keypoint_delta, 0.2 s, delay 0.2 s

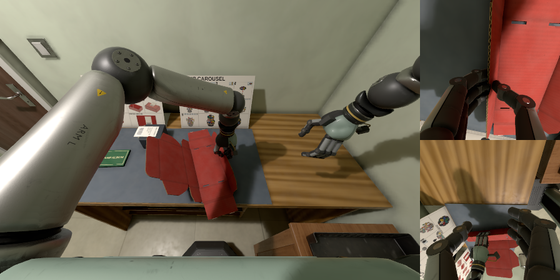R 347 382 325, -25 95 16, -1 17 -99, 66, tips 0 -43 145, 23 41 147, 0 41 147, -23 41 147. L 67 550 400, 0 100 0, -97 0 -23, 0, tips 0 11 144, 23 -6 146, 0 -5 146, -23 -5 145. Base. Head 0 48. Camera 611, 0 75 67, 100 0 0

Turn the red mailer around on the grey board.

R500500500500500504500501496t500499500i500500500m500500500r500500500 L503500479499501505500501494t500486494i500508496m500509496r500505498 B500500500
